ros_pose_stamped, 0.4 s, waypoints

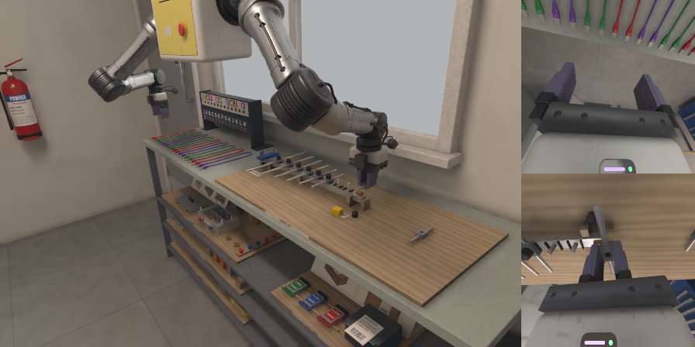R 234 -472 901, 0 0 -100, 9 -100 0, 19. L 39 569 991, 0 0 -100, 0 -100 0, 94. Base. Camera -567 -1048 1337, 54 75 -38, 79 -61 -6
right_pose: {position: {x: 0.2344, y: -0.4722, z: 0.9013}, orientation: {x: 0.999, y: 0.043, z: 0.002, w: 0.001}}
right_gripper: {position: 0.0188}
left_pose: {position: {x: 0.0390, y: 0.5692, z: 0.9909}, orientation: {x: -1.000, y: 0.000, z: 0.000, w: 0.000}}
left_gripper: {position: 0.0940}
base: {forward: 0.0000, left: 0.0000, turn_left: 0.000}

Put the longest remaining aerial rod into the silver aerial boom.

right_pose: {position: {x: 0.2304, y: -0.3873, z: 0.9234}, orientation: {x: 1.000, y: -0.004, z: 0.002, w: -0.001}}
right_gripper: {position: 0.0000}
left_pose: {position: {x: 0.0390, y: 0.5690, z: 0.9913}, orientation: {x: -1.000, y: 0.000, z: 0.000, w: 0.000}}
base: {forward: -0.0001, left: -0.0005, turn_left: 0.000}
